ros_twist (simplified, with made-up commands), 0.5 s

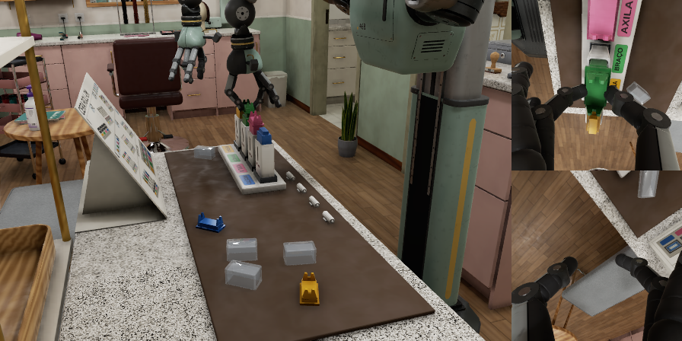R 564 -298 980, 1 0 -100, 59 81 1, 45, tips 0 -32 145, 23 99 132, 0 30 147, -23 103 129. L 462 -60 937, -5 0 -100, 100 -2 -5, 17, tips 0 17 144, 23 -78 145, 0 -17 146, -23 -78 145. Base. Camera 757 1137 1231, -24 -90 -37, -96 26 -3

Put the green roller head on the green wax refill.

right_twist: {linear: {x: -0.001, y: 0.000, z: 0.000}, angular: {x: 0.00, y: 0.00, z: 0.00}}
right_gripper: {position: 0.045}
right_thumb: {thumb_x: 0.000, thumb_y: 0.000, thumb_z: 0.000}
right_index: {index_x: 0.000, index_y: 0.000, index_z: 0.000}
right_middle: {middle_x: 0.000, middle_y: 0.000, middle_z: 0.000}
right_ring: {ring_x: 0.000, ring_y: 0.000, ring_z: 0.000}
left_twist: {linear: {x: 0.000, y: 0.000, z: -0.029}, angular: {x: 0.00, y: 0.01, z: 0.00}}
left_gripper: {position: 0.002}
left_thumb: {thumb_x: 0.000, thumb_y: 0.000, thumb_z: 0.000}
left_index: {index_x: 0.000, index_y: 0.000, index_z: 0.000}
left_middle: {middle_x: 0.000, middle_y: 0.000, middle_z: 0.000}
left_ring: {ring_x: 0.000, ring_y: 0.000, ring_z: 0.000}
cmd_vel: {linear: {x: 0.000, y: 0.000}, angular: {z: 0.000}}
